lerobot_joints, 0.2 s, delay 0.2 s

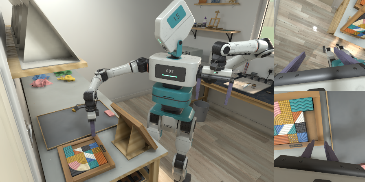R joints 68 55 -73 83 -103 87 74, 510 -371 73, 0 -1 -100, -74 -67 0, 44. L joints -11 130 37 114 -46 91 -138, 340 281 382, 0 0 -100, 0 -100 0, 128. Torso joints 397. Base. Camera 1264 308 804, -82 -40 -41, -44 90 1
{"right_j1.pos": 67.5, "right_j2.pos": 54.9, "right_j3.pos": -72.9, "right_j4.pos": 82.6, "right_j5.pos": -102.8, "right_j6.pos": 86.7, "right_j7.pos": 74.2, "right_grip.pos": 34, "left_j1.pos": -11.5, "left_j2.pos": 130.0, "left_j3.pos": 37.3, "left_j4.pos": 114.0, "left_j5.pos": -45.8, "left_j6.pos": 90.8, "left_j7.pos": -138.1, "left_grip.pos": 100, "t1.pos": 396.8, "forward.pos": 0.0, "left.pos": 0.0, "turn_left.pos": 0.0}

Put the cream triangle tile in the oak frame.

{"right_j1.pos": 60.8, "right_j2.pos": 76.3, "right_j3.pos": -70.0, "right_j4.pos": 98.6, "right_j5.pos": -97.7, "right_j6.pos": 82.7, "right_j7.pos": 90.4, "right_grip.pos": 34, "left_j1.pos": -11.4, "left_j2.pos": 130.1, "left_j3.pos": 37.3, "left_j4.pos": 114.1, "left_j5.pos": -45.8, "left_j6.pos": 90.8, "left_j7.pos": -138.0, "left_grip.pos": 100, "t1.pos": 396.8, "forward.pos": 0.0, "left.pos": 0.1, "turn_left.pos": 0.0}
